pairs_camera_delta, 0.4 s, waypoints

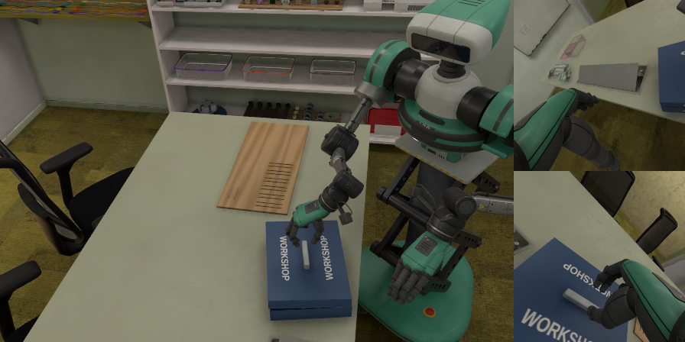R 138 197 1399, 2 78 63, -100 3 0, 32, tips 15 23 124, 24 70 125, 6 70 126, -10 40 66, -22 39 60. L 358 256 1161, 5 78 63, 79 -42 45, 96, tips 15 12 123, 21 -106 124, 4 -106 125, -13 -107 122, -28 -104 102. Base. Camera 1196, -6 -77 -63

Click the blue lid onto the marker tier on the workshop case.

R: position x=+3 y=+38 z=+31 grip=-10 thumb thumb_x=+0 thumb_y=+6 thumb_z=+0 index index_x=+0 index_y=-4 index_z=+0 middle middle_x=+0 middle_y=-6 middle_z=+0 ring ring_x=+0 ring_y=+0 ring_z=+0 little little_x=+1 little_y=+0 little_z=-1 | L: position x=+0 y=+0 z=+0 | base forward=+0 left=+0 turn_left=+0.0
